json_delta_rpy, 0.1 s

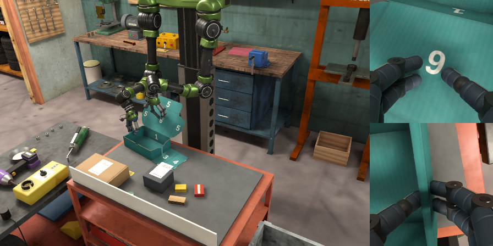R 482 -93 895, 10 4 -99, -12 -99 -6, 3, tips 0 -15 144, 12 5 144, -12 5 145. L 363 42 995, -12 33 -94, -4 -94 -33, 21, tips 0 20 145, 12 -18 147, -12 -18 146. Base. Camera 1650 1180 1968, -69 -51 -52, -57 82 -4

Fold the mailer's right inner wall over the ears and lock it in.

{"right": {"grip": 0.00}, "left": {"position": {"x": -7.1, "y": 1.3, "z": -10.1}, "rotation": {"roll": -1.4, "pitch": 0.0, "yaw": -0.1}}}
